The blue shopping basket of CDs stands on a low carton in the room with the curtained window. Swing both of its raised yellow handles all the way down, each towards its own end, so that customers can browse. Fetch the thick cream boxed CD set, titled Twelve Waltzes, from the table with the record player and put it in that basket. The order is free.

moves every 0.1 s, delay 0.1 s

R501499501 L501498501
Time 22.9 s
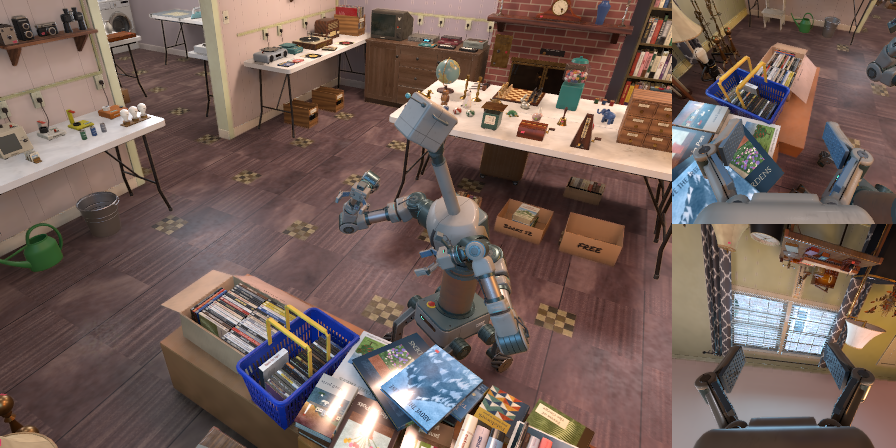C534 R514737633454508411587524457096e518804708 L575758569418550528531497595096e649790511

B500499496
B499495484
R500498502 L500499502 B499491469
B498486455
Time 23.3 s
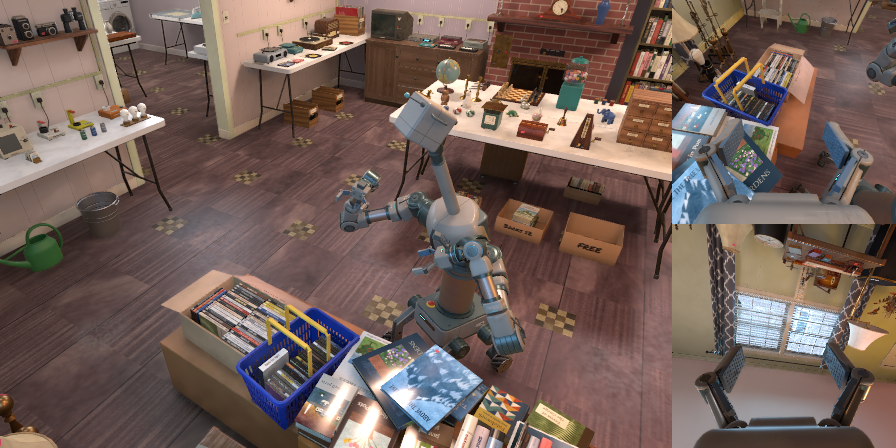C534 R513737640450508414585524453096e520804716 L571758573420550532536497593096e641789513

B498483443
B497480435
B497480430
B496480430
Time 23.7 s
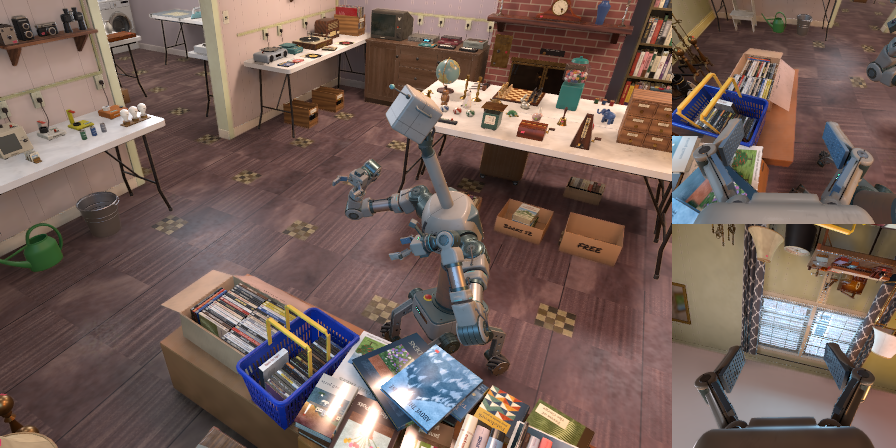C534 R509737671437508423576524440096e527804739 L555758595426550545550497586096e619789521

B497481433
B497483441
B498486451
B498490464
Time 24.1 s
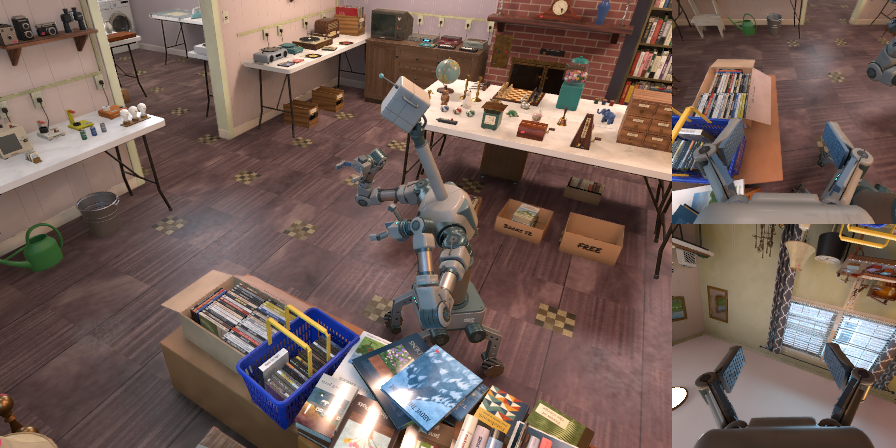C534 R512737709422508437562523425096e546804774 L542758625437551559567497574096e586790541

B499495480
B501499491
B505504487
B510508472
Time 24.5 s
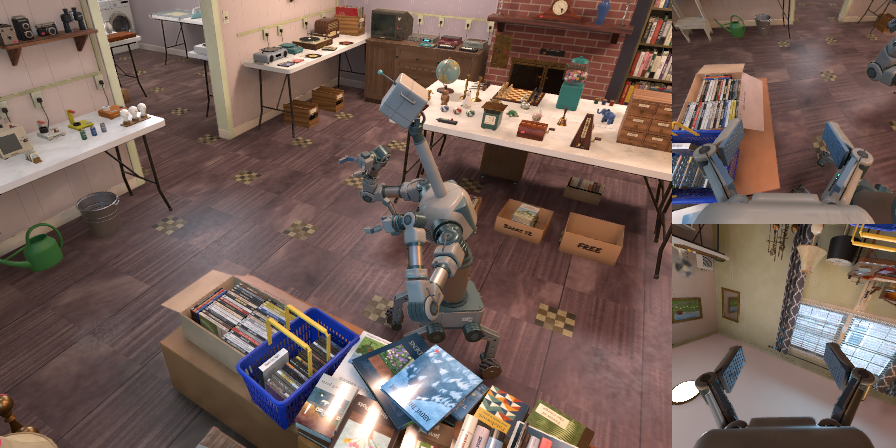C534 R513737715420508441559523423096e550804780 L540758630439550561570498571096e581790545

B515512457
B520515445
B524517437
B526519431
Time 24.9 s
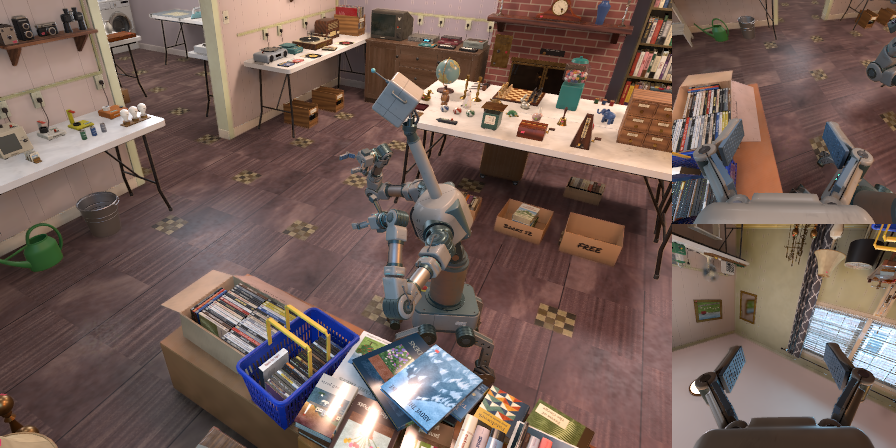C534 R513737730411508455545524414096e560804788 L524758642450550571581497559096e550790551

B526519430
B524518433
B521516440
B518514450
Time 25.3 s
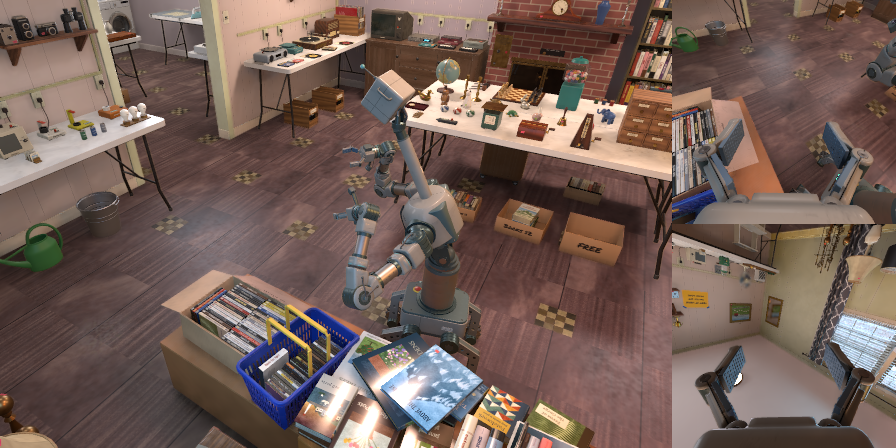C534 R514737746404508472529524407096e570804794 L510758657464550578590497543096e523790562

B513510463
B508506478
hold
hold
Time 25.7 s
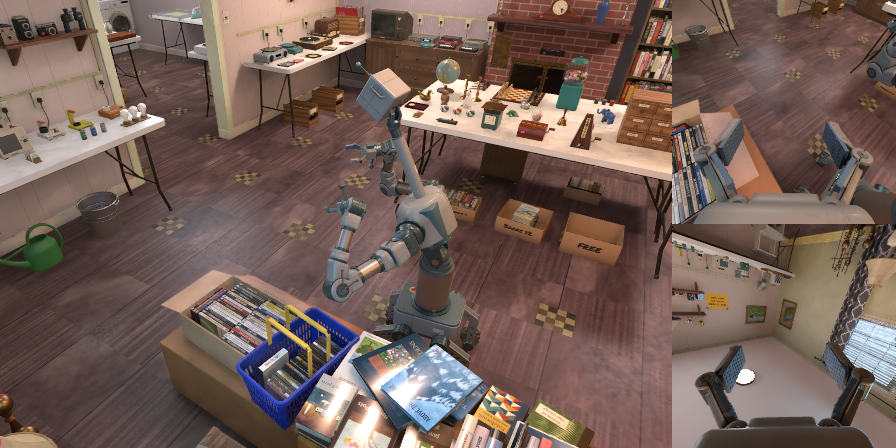C534 R517737754402508481520524405096e578804797 L504758666472550582594497534096e504789572

hold
hold
hold
hold
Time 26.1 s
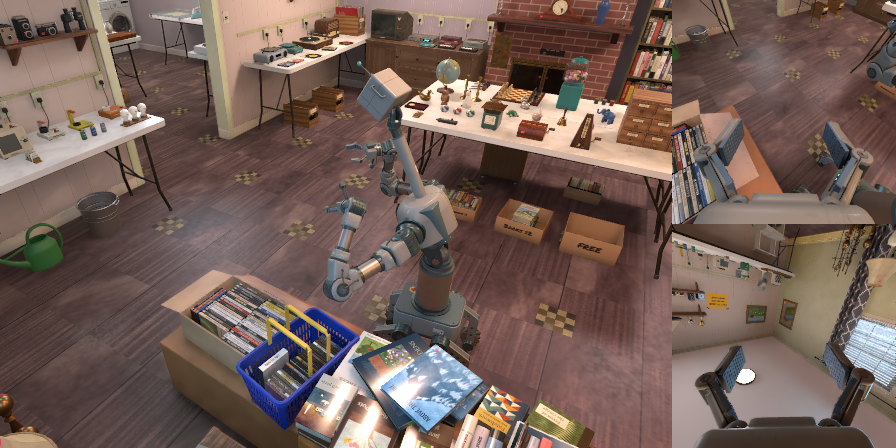C534 R517737754402508481520524405096e578804797 L504758666471550582594497535096e504790572

hold
L497500492498499500460
L492503483495497499460
L486505472492495498460
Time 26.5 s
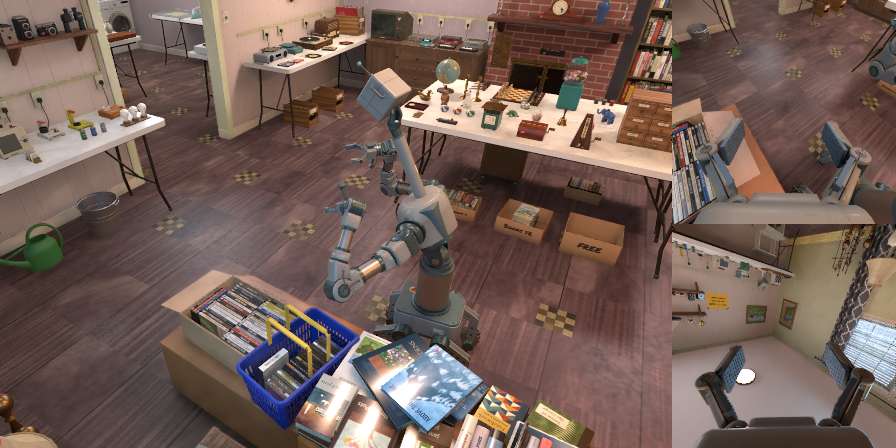C534 R517737754402508481521524405096e578804797 L503758664471552580593498536089e505790571

L482508463490494498460
L481512455488493498500
L482517451486492497500e525502476
L485520450485492497500
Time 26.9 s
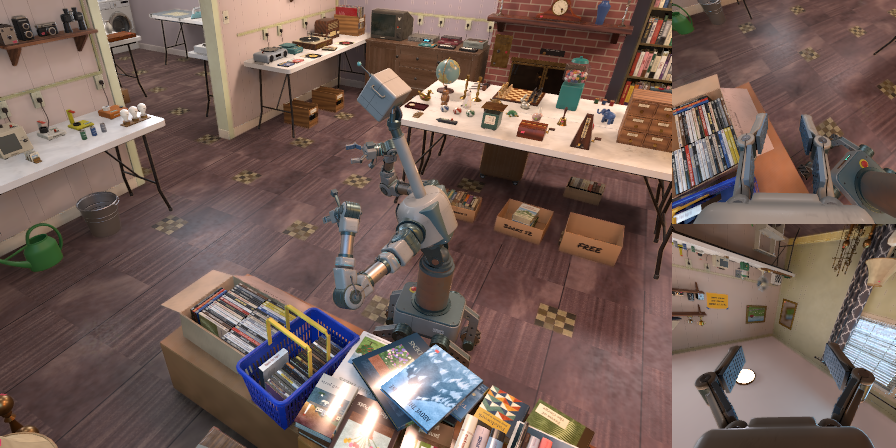C534 R517737754402508481521524405096e578804797 L494764644465567566589501545042e517789558

L487523449485491497500e525505481
L488523449485491497500e527503480
L487521450485491497500e525501483
L485519450484491497500e522498485
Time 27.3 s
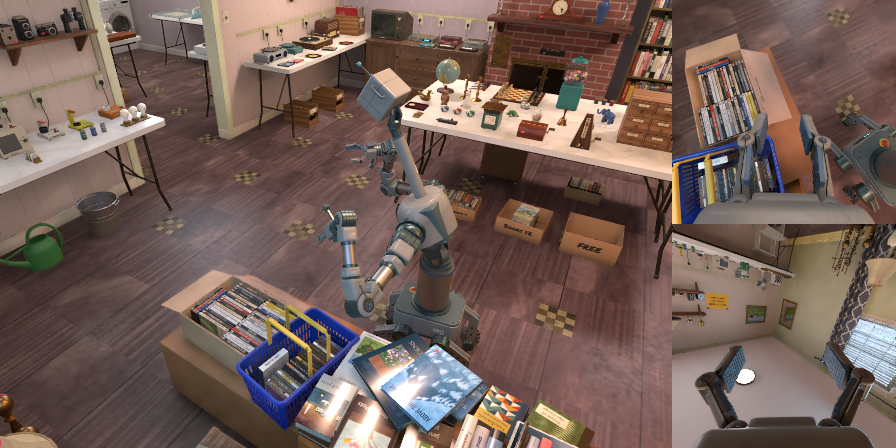C534 R517737754402508481521524405096e578804797 L488775622462580546583508555042e527793551

L483518449484491497500e520496487
L482518449484491497500e519496488
L483517449484491497500e518494489
L483517449485491497500e517493490
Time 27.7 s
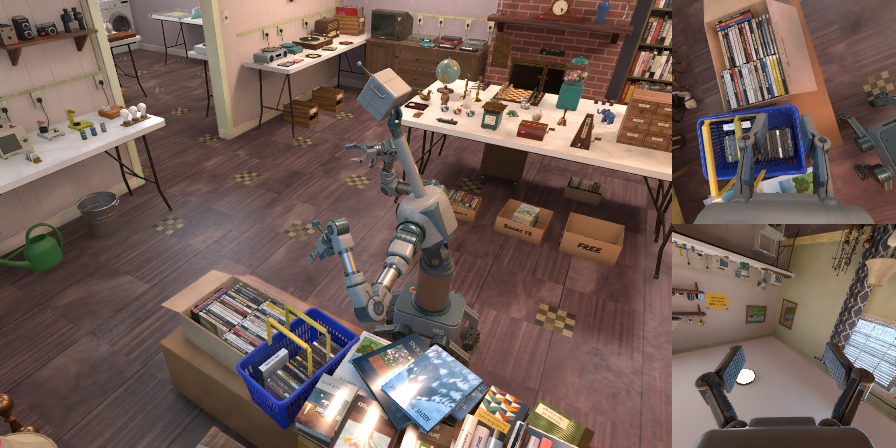C534 R517737754402508481521524405096e578804797 L480783600462590523577516562042e536792546

L483517449485491497500e515492491
L483517449484491497500e516491490
L482517449484491498500e513489492
L483516449485491498500e509493495
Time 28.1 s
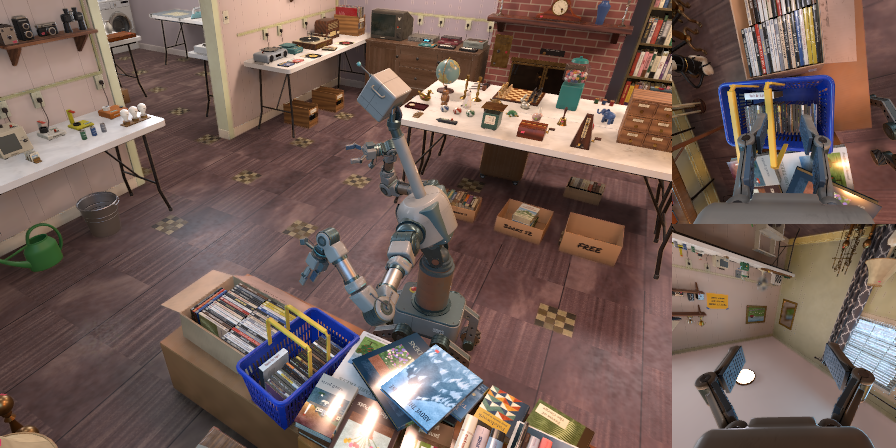C534 R517737754402508481521524405096e578804797 L473791578466594499570527567042e542790542

L483516449485492498500
L484515453486492498500
L486514458487492498500
L490509469490494499500
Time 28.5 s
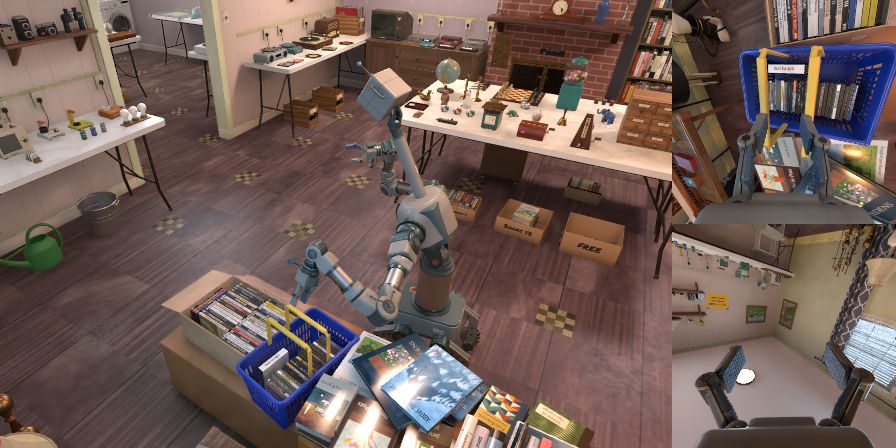C534 R517737754402508481521524405096e578804797 L466799558471593477564537568042e544789542

L494505479493497500500
L498502489496498500500
hold
hold
